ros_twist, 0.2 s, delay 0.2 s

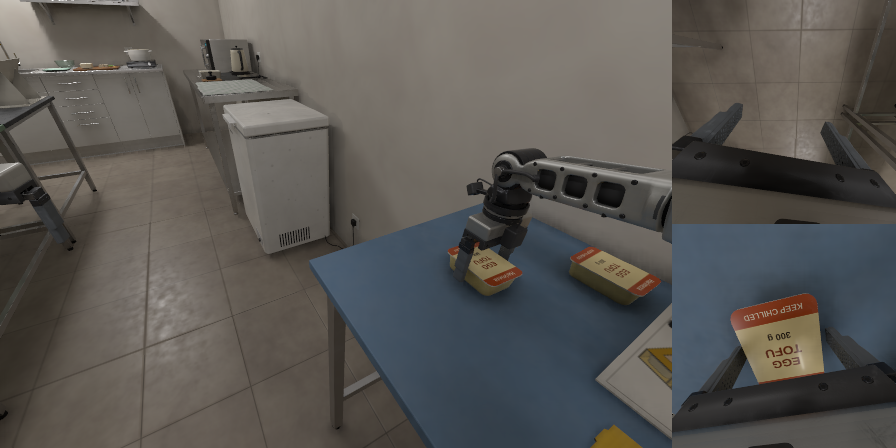R 594 -226 29, 0 0 -100, 54 -84 0, 110. L 433 581 137, 0 0 -100, -36 93 0, 110. Base. Camera 128 11 417, 83 11 -55, 13 -99 0

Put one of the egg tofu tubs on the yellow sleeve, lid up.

right_twist: {linear: {x: 0.000, y: 0.000, z: 0.000}, angular: {x: 0.00, y: 0.00, z: 0.00}}
right_gripper: {position: 0.080}
left_twist: {linear: {x: 0.000, y: 0.000, z: 0.000}, angular: {x: 0.00, y: 0.00, z: 0.00}}
left_gripper: {position: 0.110}
cmd_vel: {linear: {x: 0.000, y: 0.000}, angular: {z: 0.00}}
